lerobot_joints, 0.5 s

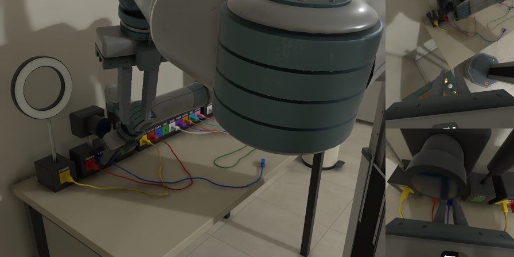R joints 30 23 -51 83 -4 -82 85, 684 -278 811, 50 -42 -76, -64 -77 0, 18. L joints 80 56 -75 129 87 -79 10, 505 196 1162, 16 -31 -94, -89 -46 0, 28. Torso joints 876. Base. Camera 397 848 1425, 1 -91 -41, -100 -1 0
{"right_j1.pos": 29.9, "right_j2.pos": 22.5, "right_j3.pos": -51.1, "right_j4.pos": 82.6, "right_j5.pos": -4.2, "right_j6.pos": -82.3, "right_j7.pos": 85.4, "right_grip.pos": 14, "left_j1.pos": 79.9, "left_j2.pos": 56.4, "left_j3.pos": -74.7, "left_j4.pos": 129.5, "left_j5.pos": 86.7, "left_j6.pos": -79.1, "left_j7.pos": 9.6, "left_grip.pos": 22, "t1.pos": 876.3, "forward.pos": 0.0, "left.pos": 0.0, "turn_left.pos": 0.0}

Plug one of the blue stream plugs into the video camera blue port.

{"right_j1.pos": 30.1, "right_j2.pos": 22.4, "right_j3.pos": -50.6, "right_j4.pos": 81.4, "right_j5.pos": -3.9, "right_j6.pos": -81.2, "right_j7.pos": 84.9, "right_grip.pos": 0, "left_j1.pos": 80.0, "left_j2.pos": 56.0, "left_j3.pos": -74.8, "left_j4.pos": 128.9, "left_j5.pos": 86.7, "left_j6.pos": -79.2, "left_j7.pos": 9.5, "left_grip.pos": 22, "t1.pos": 876.1, "forward.pos": 0.0, "left.pos": 0.0, "turn_left.pos": 0.0}
